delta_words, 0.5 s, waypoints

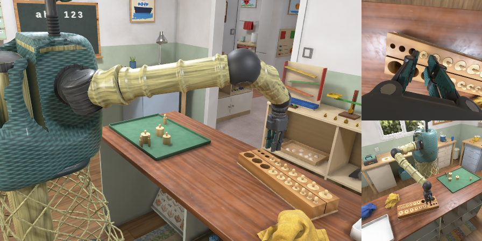R 454 595 1260, 0 100 0, 42 0 -91, 24. Base. Camera 727, 1 36 93, 100 -3 0

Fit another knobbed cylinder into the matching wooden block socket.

R left 136 up 13 away 139 tipnear 1 B500500500
